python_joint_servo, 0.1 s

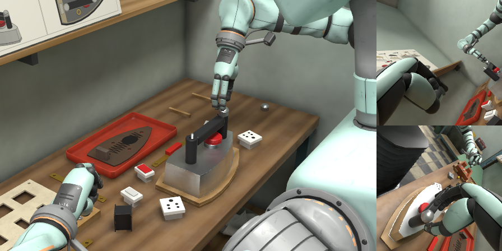R joints 67 83 -44 101 -82 98 82, 462 -274 155, 0 1 -100, -20 98 1, 35, tips 12 15 105, 20 62 105, 6 63 105. L joints 33 79 -35 125 14 24 47, 451 130 166, 33 -78 -53, -20 49 -85, 0, tips 18 -37 67, 15 -39 104, 5 -37 62. Torso joints 173. Base. Camera -43 596 650, 49 -72 -49, -82 -58 3
right.servo_j([1.164, 1.453, -0.763, 1.760, -1.434, 1.705, 1.434])
right.gripper.move(0.035)
right.move_thumb(0.012, 0.015, 0.105)
right.move_index(0.020, 0.062, 0.105)
right.move_middle(0.006, 0.063, 0.105)
left.servo_j([0.577, 1.384, -0.614, 2.183, 0.242, 0.414, 0.815])
left.gripper.move(0.000)
left.move_thumb(0.018, -0.037, 0.067)
left.move_index(0.015, -0.039, 0.104)
left.move_middle(0.005, -0.037, 0.062)
torso.move(0.173)
base.move(0.000, 0.000, 0.000)

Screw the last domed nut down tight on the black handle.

right.servo_j([1.273, 1.451, -0.827, 1.642, -1.485, 1.937, 1.159])
right.move_index(0.020, 0.063, 0.105)
right.move_middle(0.006, 0.063, 0.106)
left.servo_j([0.579, 1.383, -0.615, 2.182, 0.241, 0.413, 0.815])
left.move_index(0.015, -0.039, 0.105)
left.move_middle(0.005, -0.036, 0.062)
